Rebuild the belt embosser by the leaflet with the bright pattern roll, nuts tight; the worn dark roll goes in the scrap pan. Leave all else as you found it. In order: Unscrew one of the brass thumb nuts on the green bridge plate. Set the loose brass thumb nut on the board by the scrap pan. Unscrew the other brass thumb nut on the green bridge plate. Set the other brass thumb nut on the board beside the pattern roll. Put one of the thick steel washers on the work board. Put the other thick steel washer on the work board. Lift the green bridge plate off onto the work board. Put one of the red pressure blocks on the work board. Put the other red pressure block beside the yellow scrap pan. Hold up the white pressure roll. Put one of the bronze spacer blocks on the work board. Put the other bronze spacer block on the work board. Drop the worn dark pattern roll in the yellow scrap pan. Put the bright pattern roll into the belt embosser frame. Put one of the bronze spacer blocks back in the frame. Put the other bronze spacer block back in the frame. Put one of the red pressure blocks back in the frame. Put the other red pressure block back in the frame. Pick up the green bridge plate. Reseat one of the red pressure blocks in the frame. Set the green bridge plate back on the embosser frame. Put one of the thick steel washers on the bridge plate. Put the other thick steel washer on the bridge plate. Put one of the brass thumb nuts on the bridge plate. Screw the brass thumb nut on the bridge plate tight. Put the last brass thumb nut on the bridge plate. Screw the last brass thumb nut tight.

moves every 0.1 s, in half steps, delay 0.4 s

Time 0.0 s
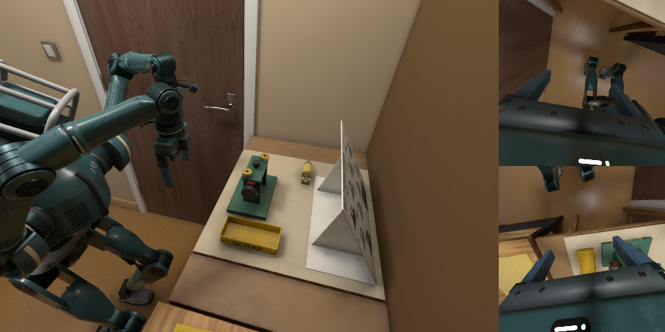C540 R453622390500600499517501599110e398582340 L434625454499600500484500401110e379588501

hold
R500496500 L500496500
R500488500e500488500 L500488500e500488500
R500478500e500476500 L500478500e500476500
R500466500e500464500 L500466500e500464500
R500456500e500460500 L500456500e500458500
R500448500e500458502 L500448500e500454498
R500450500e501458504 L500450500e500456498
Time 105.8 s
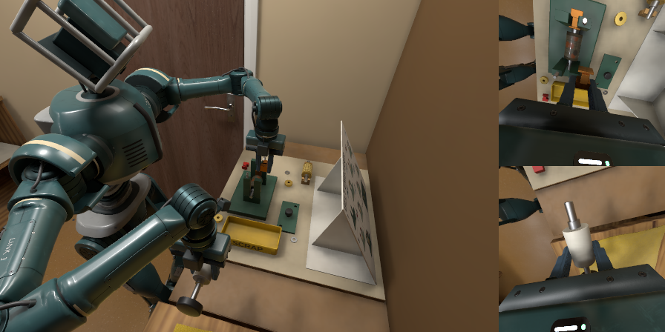C540 R480640325500600500597500475039e424597275 L518641412499600500597500474023e494594483

L540594519
L527600511
L512588503
L502570500
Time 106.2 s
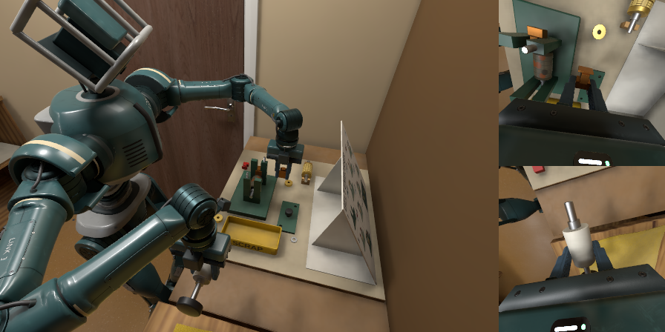C540 R480640325500600500597500475039e424597275 L533656419499600500597500474023e494601483

L498544500
L500520500
L500506500
hold
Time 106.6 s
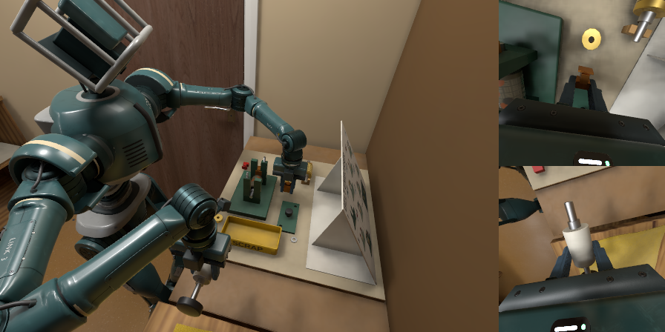C540 R480640325500600500597500475039e424597275 L536674420500600500597500474023e493609482

hold
hold
L500500500500498500511
hold
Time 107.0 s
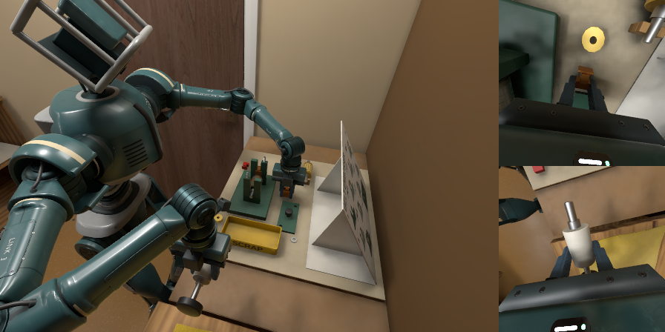C540 R480640325500600500597500475039e424597275 L536677420500600499597500474023e493611481

hold
hold
L500486500
L500460500
L500428500
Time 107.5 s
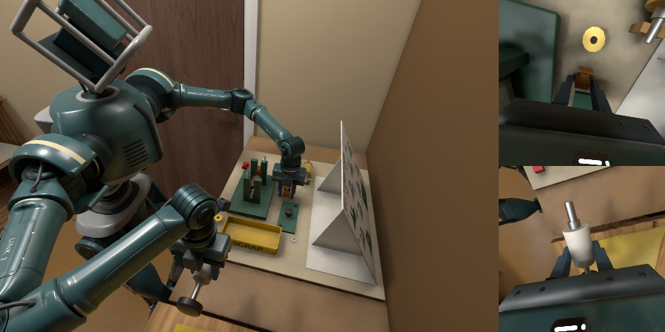C540 R480640325500600500597500475039e424597275 L536677420500600499597500475034e493611481

L498402500e505450505
L494388501e503440508
L489384507
L473398523
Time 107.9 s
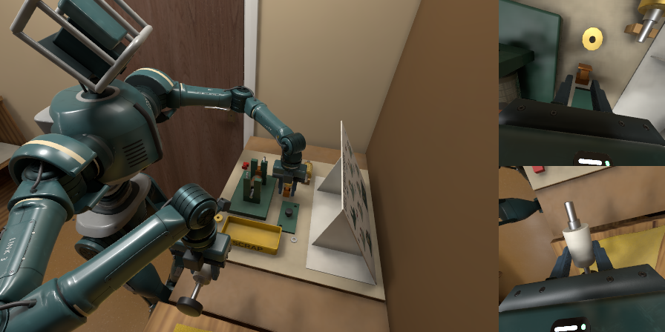C540 R480640325500600500597500475039e424597275 L536669420500600500597500475034e494607482

L449418542500502502500
L429448558
L418476567
L422496563
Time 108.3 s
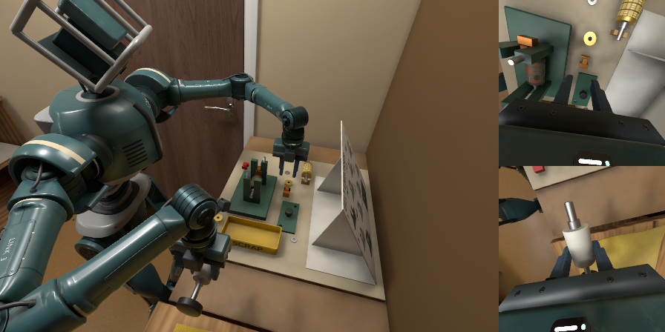C540 R480640325500600500597500475039e424597275 L534646422501600500597499475034e493596486

L440504549
L462504530
L480504516
L491502507
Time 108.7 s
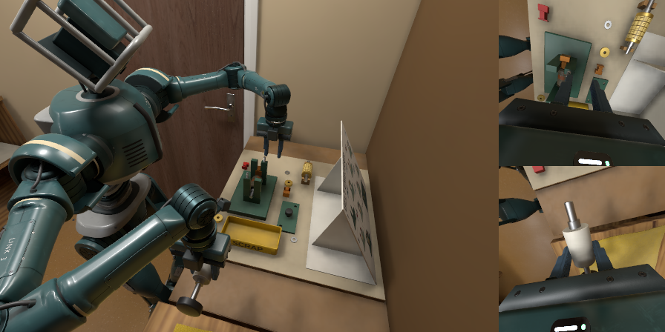C540 R480640325500600500597500475039e424597275 L518639435500600499597499474034e486593503

hold
hold
hold
hold
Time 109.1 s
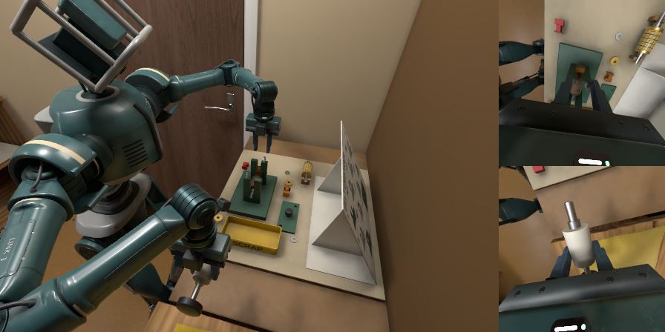C540 R480640325500600500597500475039e424597275 L512639439500600500597500474034e482594508

hold
L498524500
L498550498
L498568500
L500574500500500498500
L500574500
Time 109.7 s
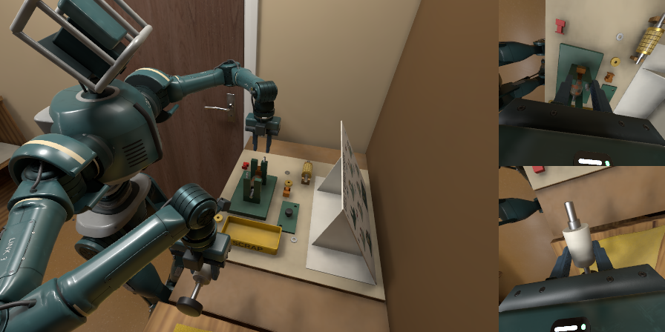C540 R480640325500600500597500475039e424597275 L512641439500600500597500474034e482595508

L500564500
L500540500
L500518500
hold
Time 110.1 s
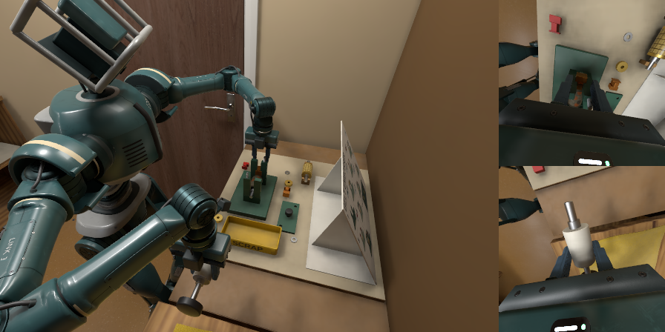C540 R480640325500600500597500475039e424597275 L512656439500600500597500474034e482601508

hold
L500498500500500500481
hold
L500500500
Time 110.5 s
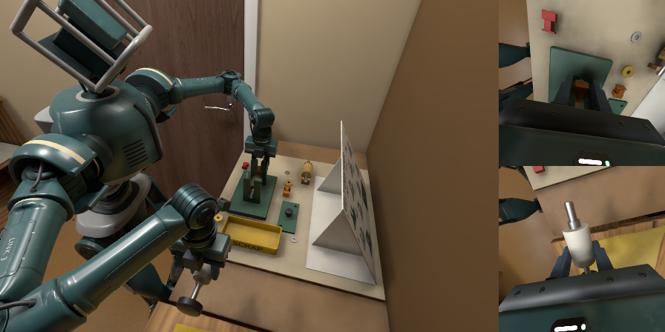C540 R480640325500600500597500475039e424597275 L512661439500600500597500474034e482604508

hold
L500496500
L500476500
L500448500e502470500
L500426500
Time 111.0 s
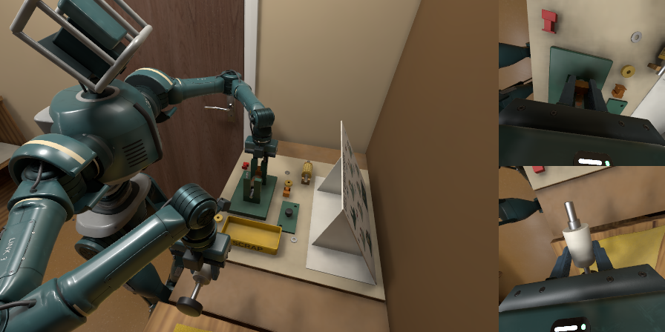C540 R480640325500600500597500475039e424597275 L512661439500600500597500474024e482603508

L500414500
L500410500
L500416502
L509446513
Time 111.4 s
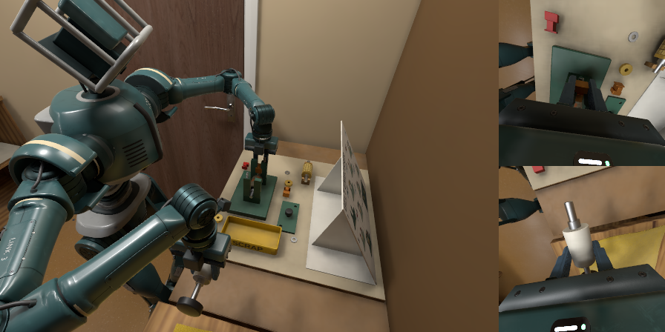C540 R480640325500600500597500475039e424598275 L512654439500600500597500474023e482599508

L521484525
L530538536
L535580542
L537598545
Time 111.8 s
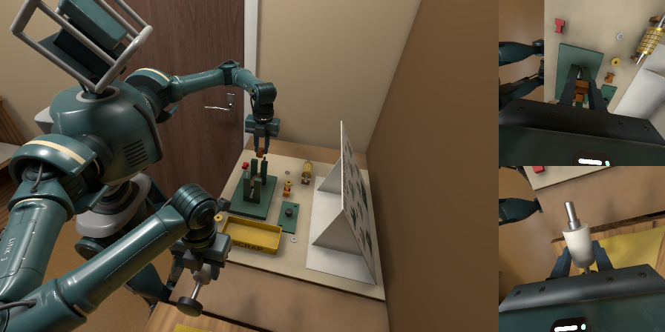C540 R480640325500600500597500475039e424598275 L512637439500600500597500474023e482593508

L537600545
L535600542
L531598540
L523592529e496526502
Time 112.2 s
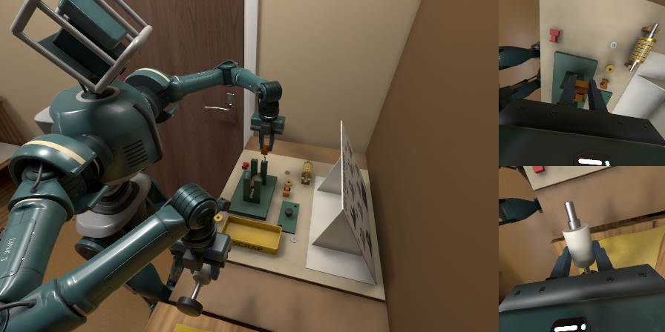C540 R480640325500600500597500475039e424598275 L519647447500600500597500474023e479598512

L514578518
L507550507
L502524502
hold
